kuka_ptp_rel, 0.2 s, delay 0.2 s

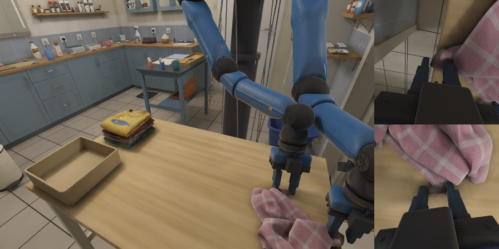R joints -50 39 48 -10 -75 41, 502 236 816, 26 5 -96, 18 -98 0, 36. L joints 15 29 66 -2 -95 -19, 592 358 814, 0 3 -100, -8 -100 -3, 27. Torso joints 680. Base. Camera 942 127 1284, -77 -35 -53, -39 92 -5

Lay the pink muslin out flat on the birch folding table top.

R: PTP_REL {A1 0.04, A2 -0.01, A3 -0.12, A4 0.00, A5 0.13, A6 -0.02}
R: GRIP(32.7)
L: PTP_REL {A1 -0.10, A2 0.04, A3 -0.07, A4 0.00, A5 0.02, A6 0.10}
L: GRIP(24.4)
